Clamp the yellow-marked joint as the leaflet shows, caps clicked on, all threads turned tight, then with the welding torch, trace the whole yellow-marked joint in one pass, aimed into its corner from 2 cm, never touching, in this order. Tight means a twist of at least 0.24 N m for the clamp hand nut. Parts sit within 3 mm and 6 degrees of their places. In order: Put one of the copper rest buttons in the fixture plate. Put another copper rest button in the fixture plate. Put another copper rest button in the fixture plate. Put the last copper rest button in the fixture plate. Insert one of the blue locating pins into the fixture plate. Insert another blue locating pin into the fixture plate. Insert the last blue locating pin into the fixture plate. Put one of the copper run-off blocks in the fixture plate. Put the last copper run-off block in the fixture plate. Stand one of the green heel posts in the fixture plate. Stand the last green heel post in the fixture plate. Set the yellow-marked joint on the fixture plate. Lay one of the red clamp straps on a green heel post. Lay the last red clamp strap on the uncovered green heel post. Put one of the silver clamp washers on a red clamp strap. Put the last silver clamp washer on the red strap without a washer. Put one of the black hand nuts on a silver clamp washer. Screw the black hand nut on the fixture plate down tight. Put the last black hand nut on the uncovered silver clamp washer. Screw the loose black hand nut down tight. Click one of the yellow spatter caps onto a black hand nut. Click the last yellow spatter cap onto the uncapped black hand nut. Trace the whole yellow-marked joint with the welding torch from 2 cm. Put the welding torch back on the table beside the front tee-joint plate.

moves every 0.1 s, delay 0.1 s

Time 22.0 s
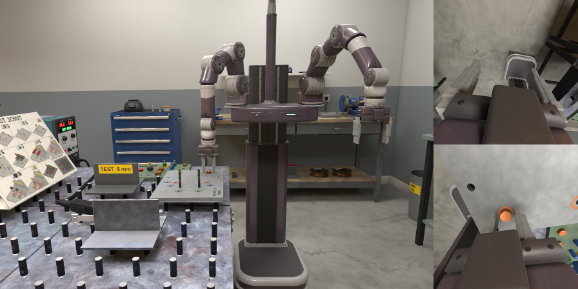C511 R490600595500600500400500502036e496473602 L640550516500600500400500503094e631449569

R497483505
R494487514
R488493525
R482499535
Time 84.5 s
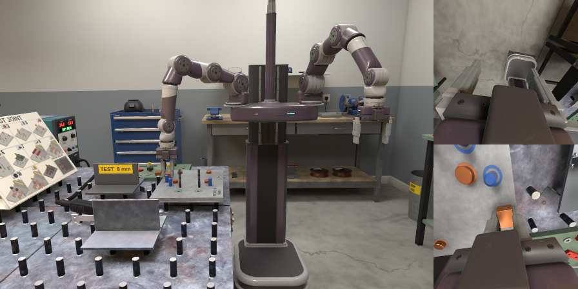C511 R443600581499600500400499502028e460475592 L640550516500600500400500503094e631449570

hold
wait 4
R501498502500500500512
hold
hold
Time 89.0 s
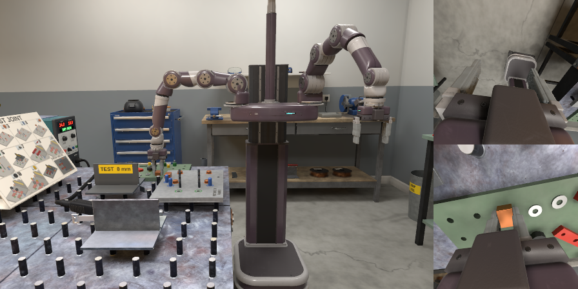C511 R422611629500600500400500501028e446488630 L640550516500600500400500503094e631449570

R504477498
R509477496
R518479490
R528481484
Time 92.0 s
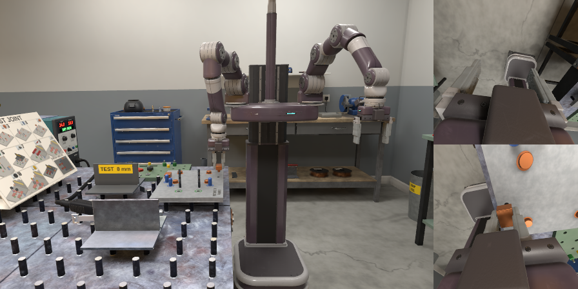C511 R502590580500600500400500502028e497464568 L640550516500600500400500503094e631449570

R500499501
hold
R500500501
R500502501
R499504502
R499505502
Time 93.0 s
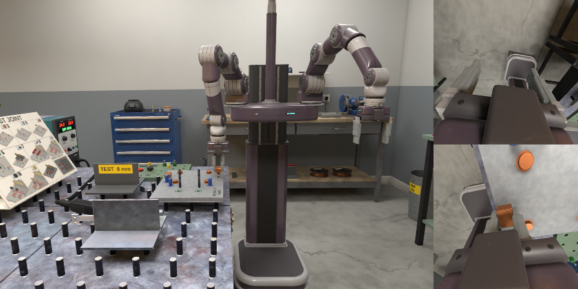C511 R501593580500600500400500502028e495467567 L640550516500600500400500503094e631449570

R500505501499501500500
R500504501
R500504501
R500504501
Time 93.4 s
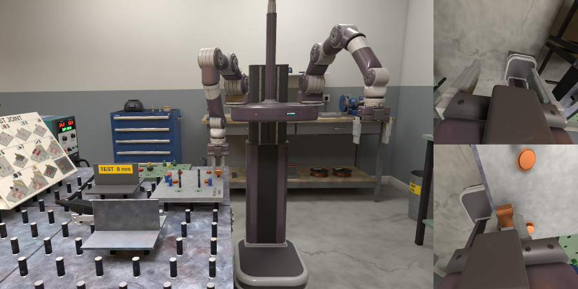C511 R501596580500600500400500503028e495470566 L640550516500600500400500503094e631449570

R500505501
R500505501
R500505501
R500504501
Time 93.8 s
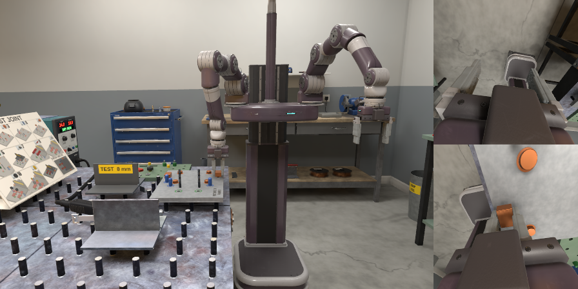C511 R501598580500600499400500503028e494473565 L640550516500600500400500503094e631449570

R500503501
hold
hold
R500499501
hold
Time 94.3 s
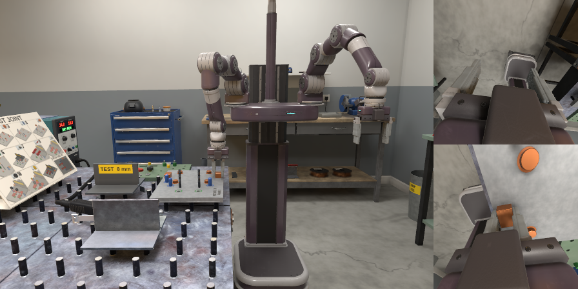C511 R501600580500600500400500503028e494474565 L640550516500600500400500503094e631449570

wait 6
R500499501500500500512
hold
hold
hold
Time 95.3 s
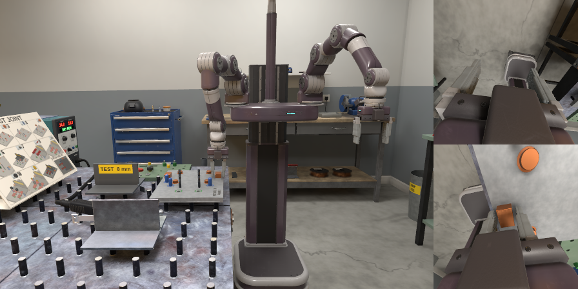C511 R501599580500600500400500503040e494474565 L640550516500600500400500503094e631449570

R500498501
R501490501
R499482502
R494479506
R487483512
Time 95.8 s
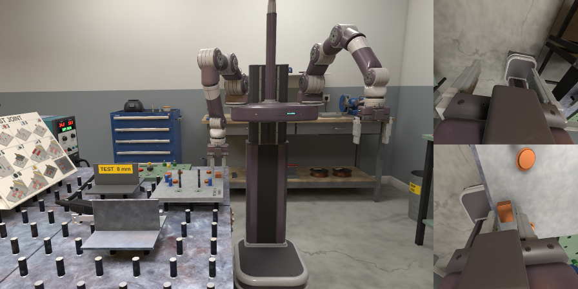C511 R501595580500600499400500503040e494470566 L640550516500600500400500503094e631449570

R477490519
R469497527
R462501533
R459503538
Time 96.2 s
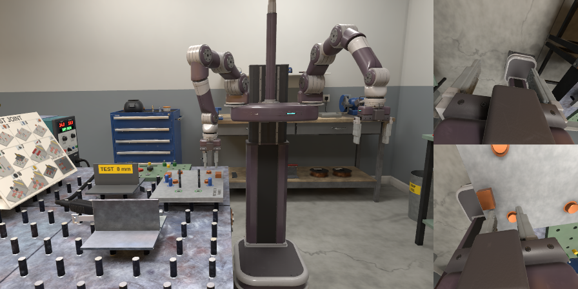C511 R491591589501600499400501503040e483466575 L640550516500600500400500503094e631449570

R458503540501500501500
R459503541
R459504542
R460504542
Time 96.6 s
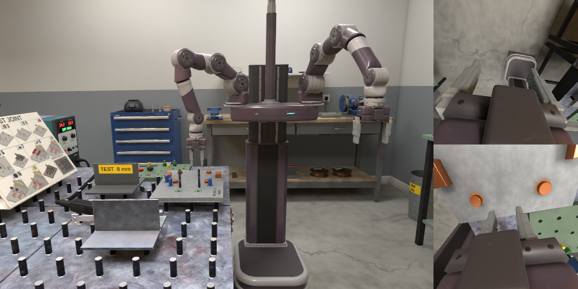C511 R474593605501600499400501503040e463467596 L640550516500600500400500503094e631449570

R461504542
R462504543
R462504544
R464503545
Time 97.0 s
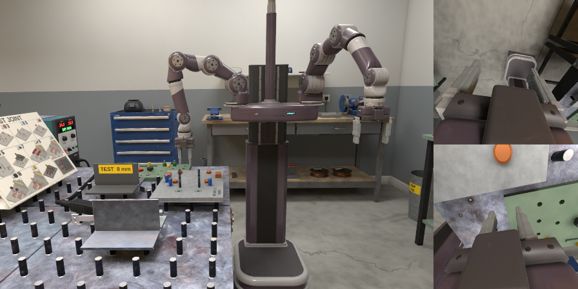C511 R457595622501600499400501503040e454468620 L640550516500600500400500503094e631449570

R465503546
R466503544
R472503537502500501500
R477501530
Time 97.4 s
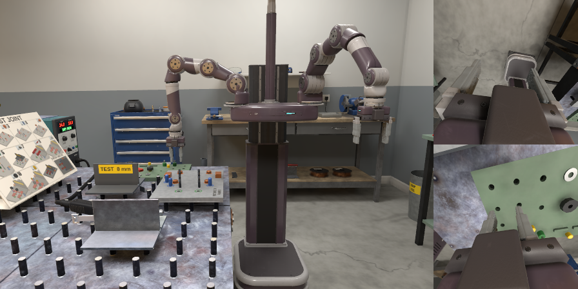C511 R444597640500600499400500503040e451470638 L640550516500600500400500503094e631449570

R479500526
R478501528
R474502537499500500500
R472502545
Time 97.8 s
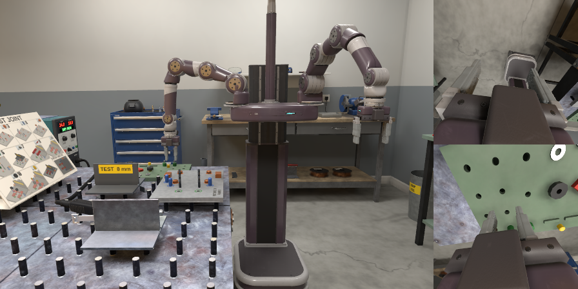C511 R435598651500600500400500503040e451472647 L640550516500600500400500503094e631449570

R473503547
R476503542
R483502532
R489500521
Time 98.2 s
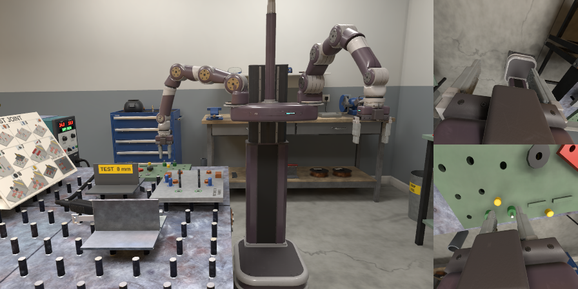C511 R424599669501600499400501503040e452478658 L640550517500600500400500503094e631449570

R496500510
R499499503
hold
hold
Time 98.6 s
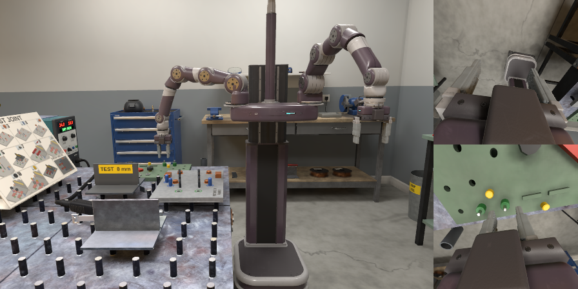C511 R422600673500600499400500503040e452480661 L640550517500600500400500503094e631449570

hold
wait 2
R502499500
hold
R501499500
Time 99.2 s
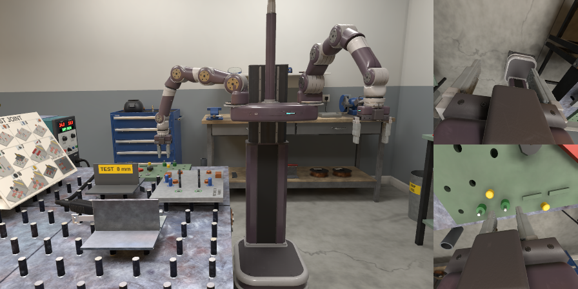C511 R422600672500600499400500503040e452480661 L640550517500600500400500503094e631449570

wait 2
R501505500
R502513499
R502519499501500501500
R501519500
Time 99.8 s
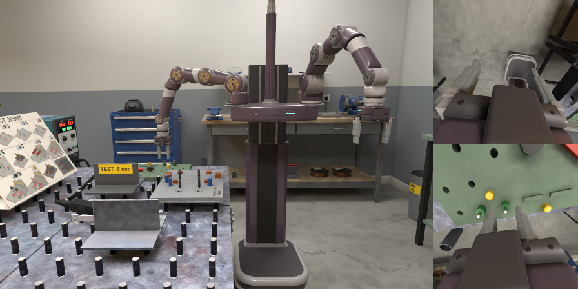C511 R423602672501600499400501503040e452483661 L640550517500600500400500503094e631449570

R501519500
R501517500
R501511500
hold
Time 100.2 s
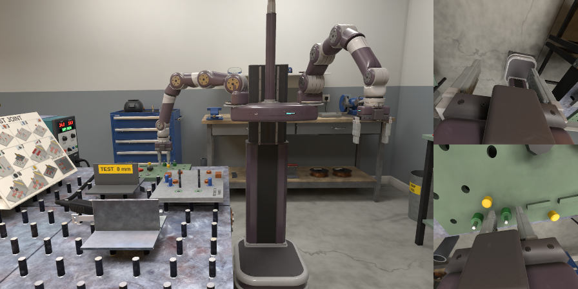C511 R423611672500600500400500503040e451490661 L640550517500600500400500503094e631449570

hold
R501499500500500500470
hold
hold
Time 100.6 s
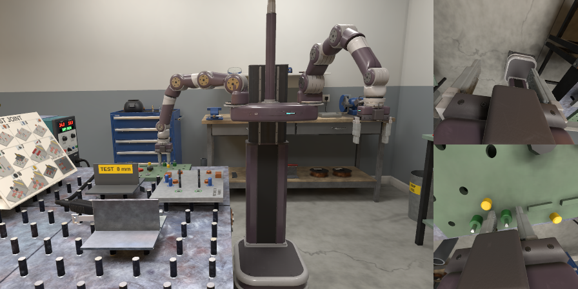C511 R423612672500600500400500503040e451491661 L640550517500600500400500503094e631449570

R501499501
R501498501
R501492501
R501484500
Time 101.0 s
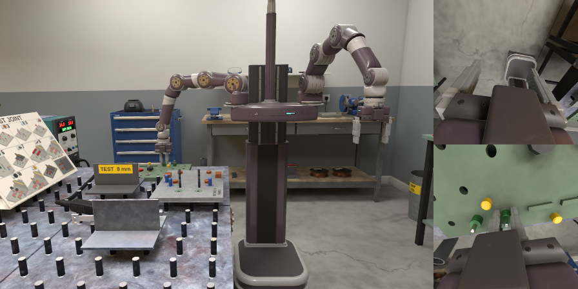C511 R423612672500600500400500503021e451491661 L640550517500600500400500503094e631449570

R502478497
R503477493
R506478483
R509480471
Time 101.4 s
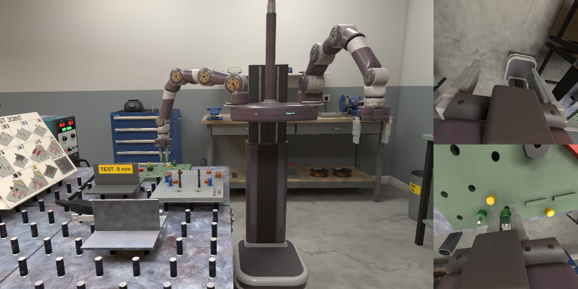C511 R423603670499600501400499503021e451484660 L640550517500600500400500503094e631449570

R511483458
R514485450
R516486446
R517487446
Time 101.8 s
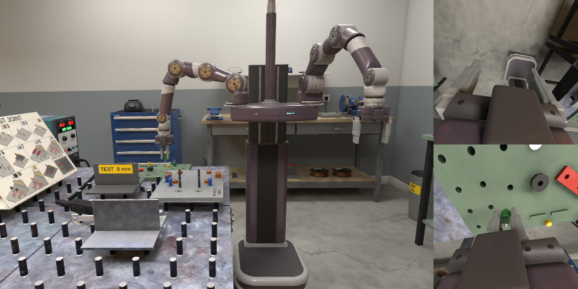C511 R428597653499600501400499503021e450474649 L640550516501600500400501503094e631449570

R516487445
R516487445
R516487446
R517487446
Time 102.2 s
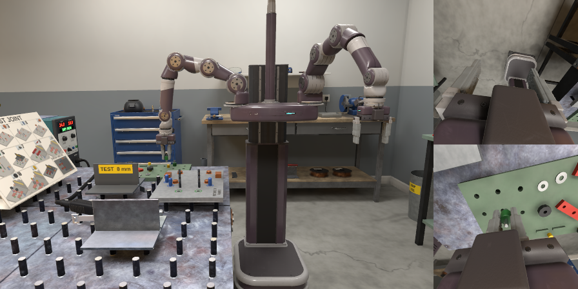C511 R434592630499600501400499503021e451467632 L640550516501600500400501503094e631449570

R517486445
R517486445498499500500
R517487446
R517487446499500499500
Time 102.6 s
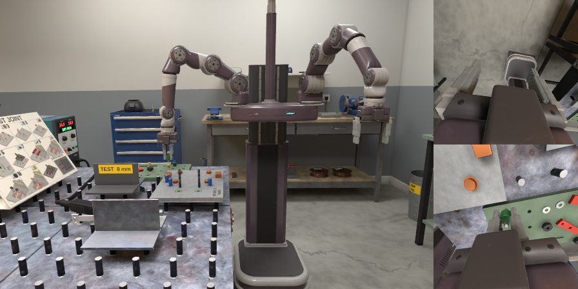C511 R440586608499600501400499502021e456461614 L640550516501600500400501503094e631449570

R516486445
R516486445
R517487446
R517487446
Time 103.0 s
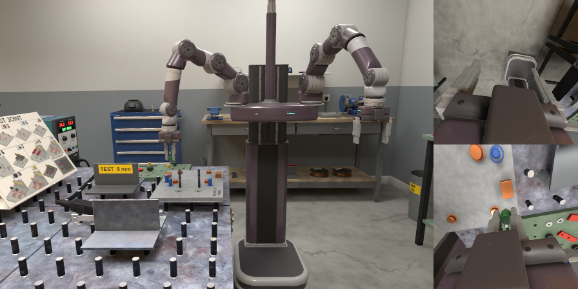C511 R447581586500600501400500502021e465458598 L640550516501600500400501503094e631449570

R516486445
R516486445
R516487446
R516487447
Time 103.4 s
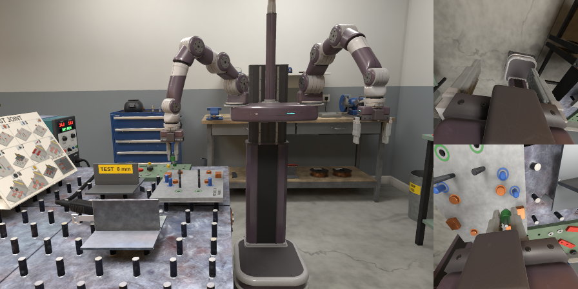C511 R453576563500600502400499502021e475456586 L640550516500600500400501503094e631449570

R514491452
R512497459
R509508469498500500500
R507518477
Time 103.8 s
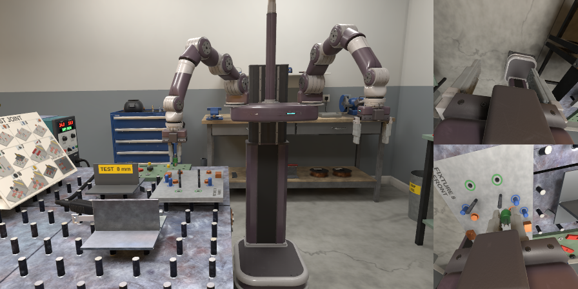C511 R458574544500600501400500502021e482458577 L640550516500600500400500503094e631449570

R506529482
R505537483
R504536486
R503528489
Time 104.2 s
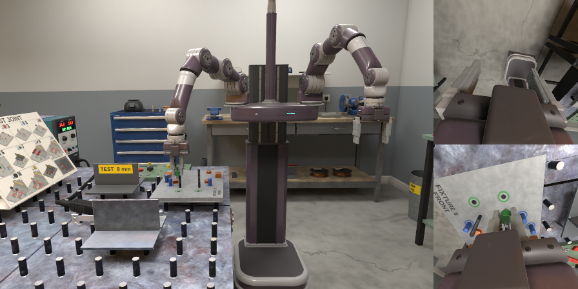C511 R460587537500600501400500502021e483470570 L640550516500600500400500503094e631449570

R502515494
hold
hold
hold
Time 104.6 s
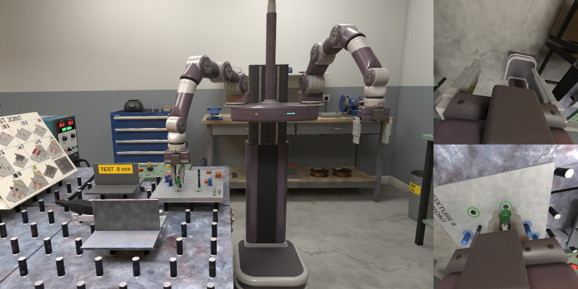C511 R461593534499600500400499502021e483477568 L640550516500600500400500503094e631449570

hold
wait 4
R500499501
R500501501
R500503501
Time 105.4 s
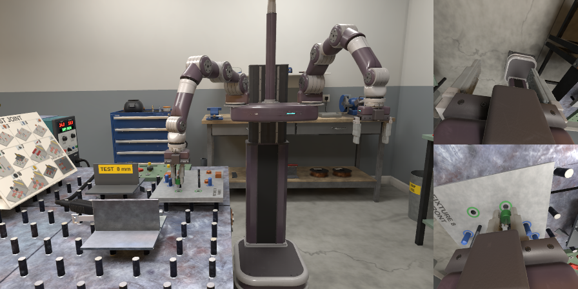C511 R461593535499600500400499502021e483477568 L640550516500600500400500503094e631449570

R501504501
R501505501500500499500
R501505501
R500504501
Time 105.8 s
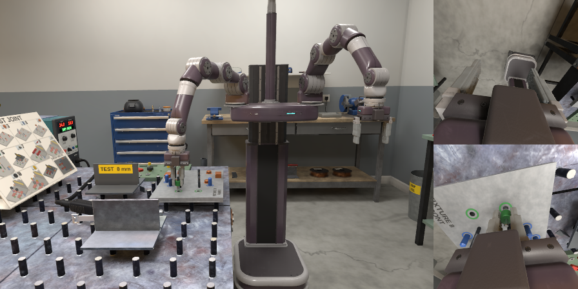C511 R461595534500600500400500502021e482479567 L640550516500600500400500503094e631449570

R500503501
R501504501
R501504501
R501504501
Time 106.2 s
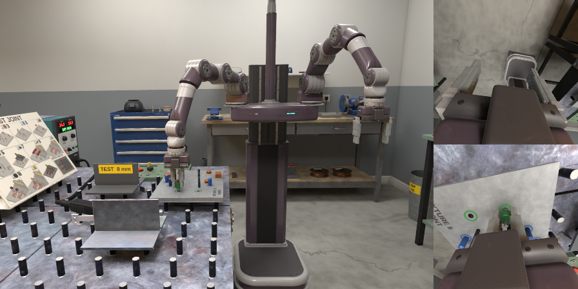C511 R461597534500600500400500502021e482481567 L640550516500600500400500503094e631449570

R500504501
R500504501
R501504501
R501503501
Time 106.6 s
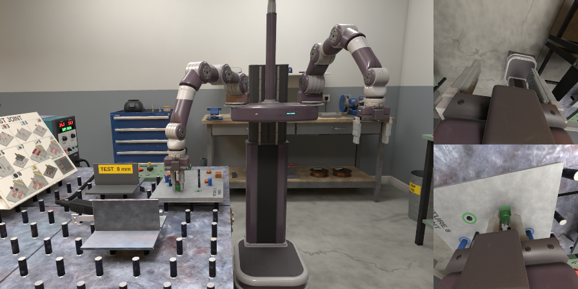C511 R461599534501600500400501502021e482484567 L640550516500600500400500503094e631449570

hold
hold
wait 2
R500499502
R501499502
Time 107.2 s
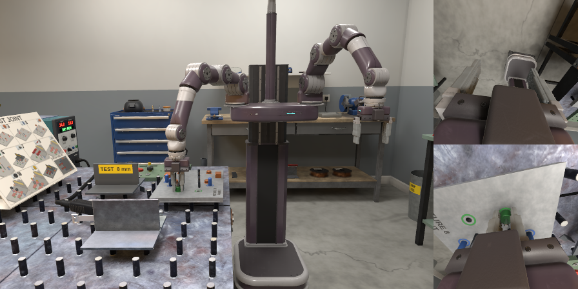C511 R461600534500600500400500502021e482484567 L640550516500600500400500503094e631449570

hold
hold
R501499502500500500513
hold
hold
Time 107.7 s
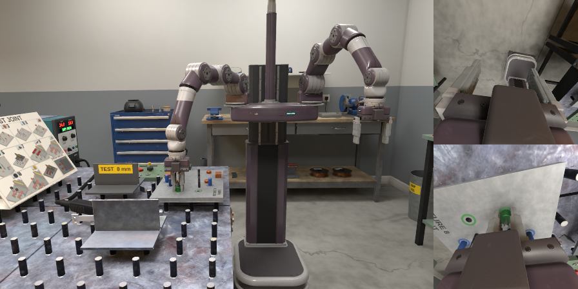C511 R461600534500600500400500502023e482484567 L640550516500600500400500503094e631449570

hold
hold
R500491501
R500481501
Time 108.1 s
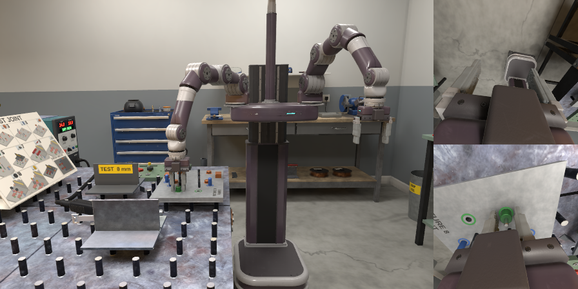C511 R461600535500600500400500502034e482484567 L640550516500600500400500503094e631449570

R500472502
R501468504500500500503
R500465510
R498464517500500500503
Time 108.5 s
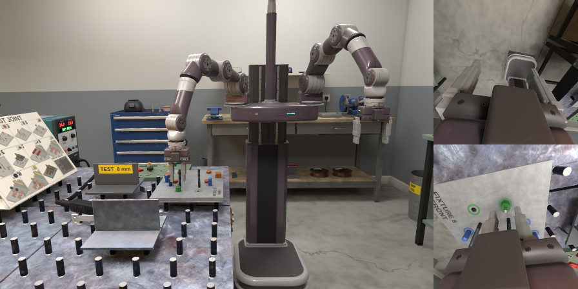C511 R461589536500600500400500502037e483475568 L640550516500600500400500503094e631449570

R496469522
R496476525
R495487533
R493496542
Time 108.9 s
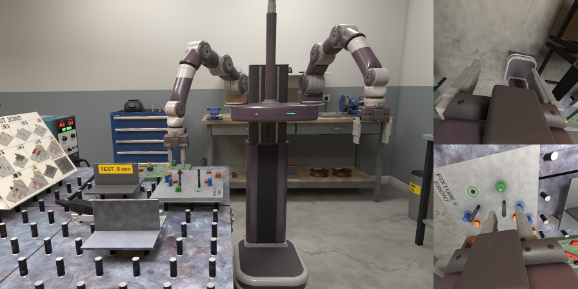C511 R459578545500600499400500502038e482462574 L640550516500600500400500503094e631449570

R491503549501500500500
R491507554
R491509556
R491510557
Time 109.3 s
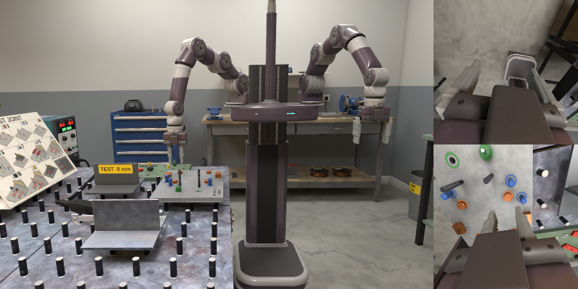C511 R456579565500600499400500502038e476458583 L640550516500600500400500503094e631449570

R490510557
R491510557
R491510557
R490509557
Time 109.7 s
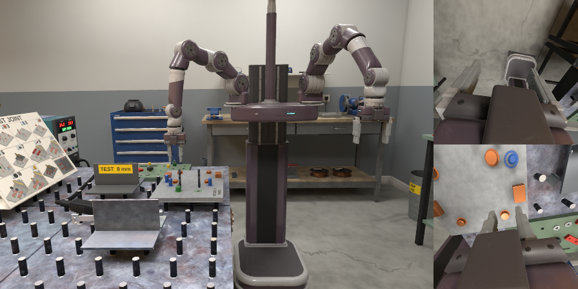C511 R452584588501600499400501502038e467458595 L640550516500600500400500503094e631449570

R490510557
R491510557
R492510557e479509542 Le500501500
R492510558e483509545
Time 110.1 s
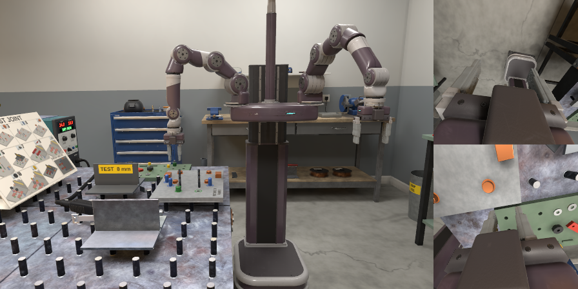C511 R448588610501600500400501502038e459461612 L640550516500600500400500503094e631449570

R492511558e489511548 Le500501501
R491511557500500501500e495512549 Le500500500
R490509557
R491509557
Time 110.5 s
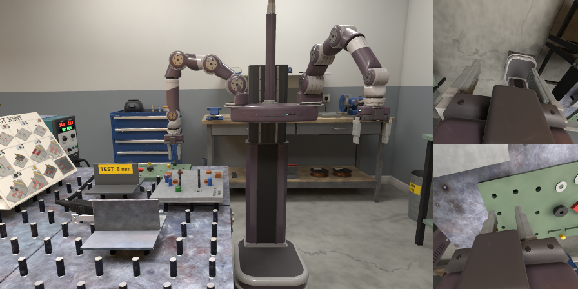C511 R444592633500600500400500502038e454465631 L640550516500600500400500503094e631450570

R490509557500500500500
R489509558
R489509556
R491508553
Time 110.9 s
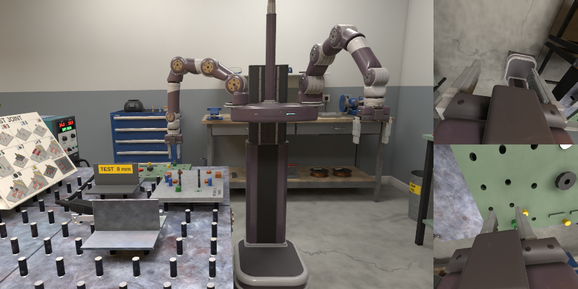C511 R440597656501600499400501502038e454470650 L640550516500600500400500503094e631450570

R494507543
R495504532
R497502518
hold
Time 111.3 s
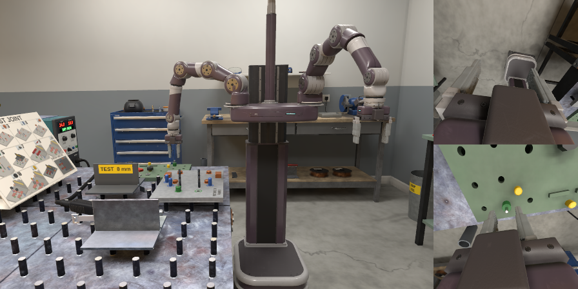C511 R437599672500600499400500502038e456475663 L640550517500600500400500503094e631450570

hold
hold
hold
hold
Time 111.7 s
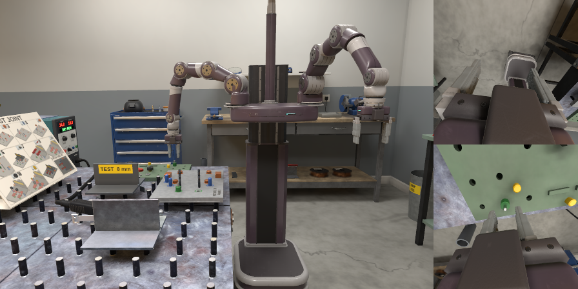C511 R437599672500600500400500502038e456475664 L640550516500600500400500503094e631450570

R501500500
hold
hold
hold
R501507499
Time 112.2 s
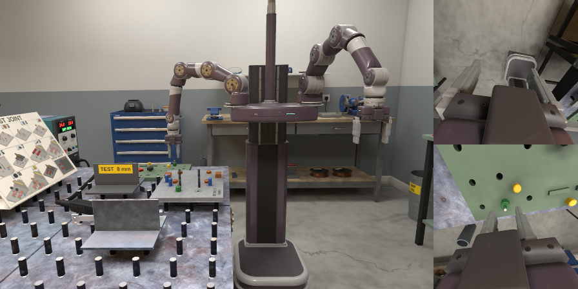C511 R437600672500600500400500502038e456476664 L640550517500600500400500503094e631450570

R502515498
R502519499501501500500
R501519500
R500518500500500501500
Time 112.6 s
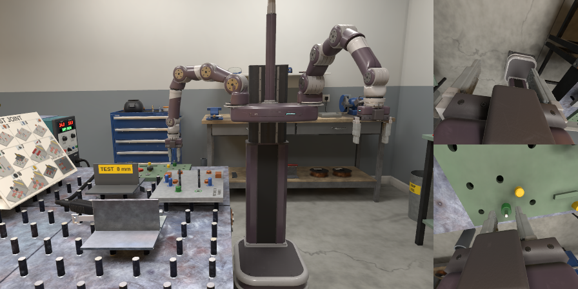C511 R438606672501600501400501503038e455480664 L640550517500600500400500503094e631450570

R500516500
R501509500
R501503500
hold
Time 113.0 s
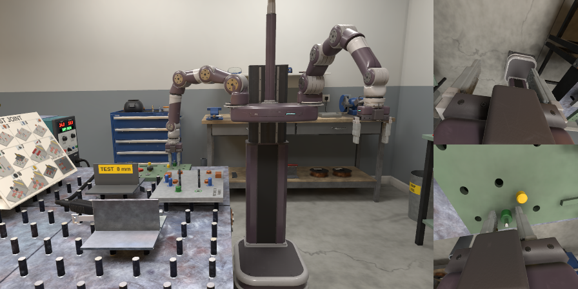C511 R438612672500600500400500503038e454487664 L640550517500600500400500503094e631450570

R501499501500500500472
hold
hold
hold
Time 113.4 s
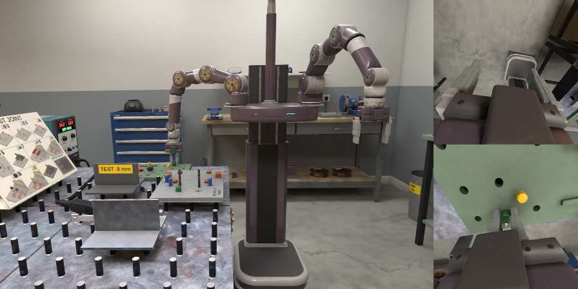C511 R438612672500600500400500503021e454487664 L640550517500600500400500503094e631450570

R500497500
R500491500
R501483499
R503479495
R505479490
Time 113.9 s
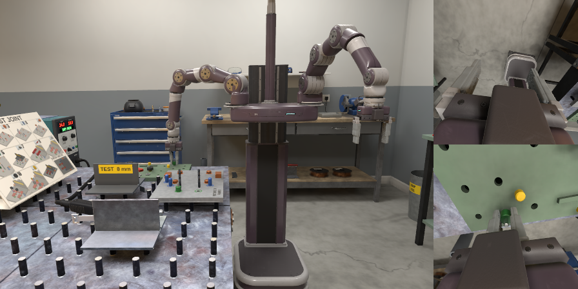C511 R437609672500600500400500503021e455484664 L640550517500600500400500503094e631450570

R508483479
R511486467
R514488456
R516487449
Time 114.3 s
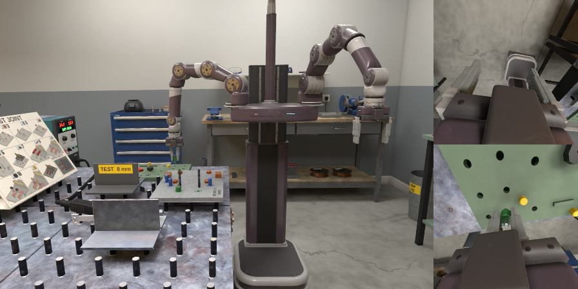C511 R440601663500600501400500503021e455476658 L640550517500600500400500503094e631450570

R518486446
R519486446
R519486446
R517486446
